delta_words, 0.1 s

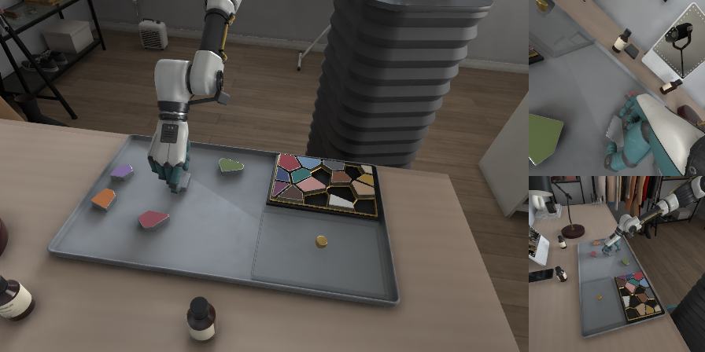R -160 527 517, 0 100 0, -6 0 -100, 33, tips 16 14 110, 15 80 110, 6 44 74, -10 40 66, -22 39 59. Base. Camera 544, 4 70 72, 100 -5 0

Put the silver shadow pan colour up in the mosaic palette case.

R down 4 close 1t500500500i500501500m500500500r500500500l500500500
